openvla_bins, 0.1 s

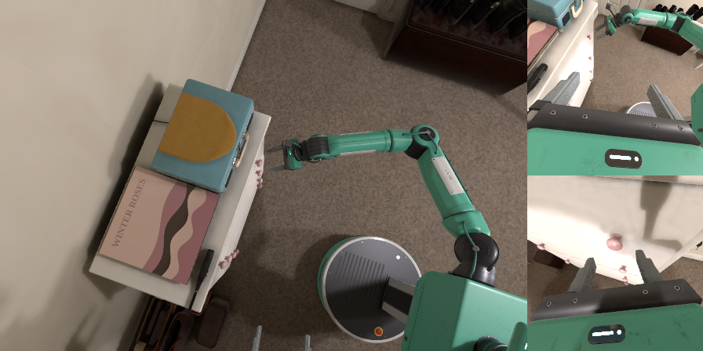R 32 -60 1216, -76 19 62, -10 -98 17, 65. L 48 400 766, 16 -69 71, 99 15 -7, 110. Camera 2081, 1 -17 -99

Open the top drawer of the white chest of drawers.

124 129 131 128 128 128 151 128 128 128 128 128 128 255
